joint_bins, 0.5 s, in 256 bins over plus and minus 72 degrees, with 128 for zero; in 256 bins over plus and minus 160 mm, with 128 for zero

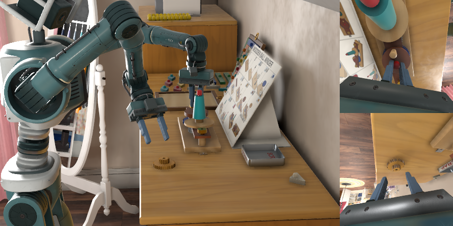R joints 131 5 -131 120 -79 82 -19, 380 -147 1106, 28 -59 -76, 91 42 0, 50. L joints 105 28 -102 80 -76 88 -64, 529 137 1129, 0 1 -100, -90 43 0, 17. Torso joints 502. Base. Camera 333 -1755 1660, 5 96 -28, 100 -6 -1

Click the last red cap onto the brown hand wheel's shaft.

126 129 125 128 124 126 128 116 125 128 127 128 126 125 128 0 128 128 128 128
